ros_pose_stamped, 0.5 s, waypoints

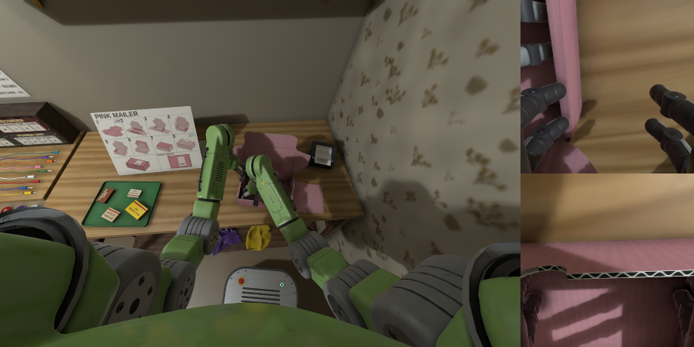R 457 36 15, 0 0 -100, 6 100 0, 126, tips 18 -75 147, 18 74 146, -18 74 147, -18 -74 147. L 528 165 90, 6 0 -100, 5 100 0, 76, tips 19 46 147, 18 -45 146, -18 -46 147, -18 47 147. Base. Camera 97 5 781, 54 4 -84, 7 -100 0
right_pose: {position: {x: 0.4566, y: 0.0358, z: 0.0147}, orientation: {x: 0.031, y: 1.000, z: 0.002, w: 0.002}}
right_gripper: {position: 0.1261}
right_thumb: {thumb_x: 0.0184, thumb_y: -0.0747, thumb_z: 0.1468}
right_index: {index_x: 0.0184, index_y: 0.0739, index_z: 0.1462}
right_middle: {middle_x: -0.0184, middle_y: 0.0742, middle_z: 0.1466}
right_ring: {ring_x: -0.0184, ring_y: -0.0742, ring_z: 0.1466}
left_pose: {position: {x: 0.5281, y: 0.1650, z: 0.0903}, orientation: {x: 0.027, y: 0.999, z: -0.001, w: 0.030}}
left_gripper: {position: 0.0756}
left_thumb: {thumb_x: 0.0186, thumb_y: 0.0462, thumb_z: 0.1469}
left_index: {index_x: 0.0184, index_y: -0.0454, index_z: 0.1460}
left_middle: {middle_x: -0.0184, middle_y: -0.0459, middle_z: 0.1466}
left_ring: {ring_x: -0.0184, ring_y: 0.0465, ring_z: 0.1468}
base: {forward: 0.0000, left: 0.0000, turn_left: 0.000}

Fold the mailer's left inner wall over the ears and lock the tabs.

right_pose: {position: {x: 0.4536, y: 0.0343, z: 0.0009}, orientation: {x: 0.025, y: 0.999, z: 0.026, w: 0.000}}
right_gripper: {position: 0.1161}
right_thumb: {thumb_x: 0.0173, thumb_y: -0.0582, thumb_z: 0.1521}
right_index: {index_x: 0.0184, index_y: 0.0712, index_z: 0.1474}
right_middle: {middle_x: -0.0184, middle_y: 0.0708, middle_z: 0.1480}
right_ring: {ring_x: -0.0184, ring_y: -0.0620, ring_z: 0.1506}
left_pose: {position: {x: 0.5282, y: 0.1653, z: 0.0656}, orientation: {x: 0.026, y: 0.999, z: 0.000, w: 0.029}}
left_gripper: {position: 0.0774}
left_thumb: {thumb_x: 0.0186, thumb_y: 0.0470, thumb_z: 0.1467}
left_index: {index_x: 0.0184, index_y: -0.0469, index_z: 0.1479}
left_middle: {middle_x: -0.0184, middle_y: -0.0463, middle_z: 0.1466}
left_ring: {ring_x: -0.0184, ring_y: 0.0469, ring_z: 0.1467}
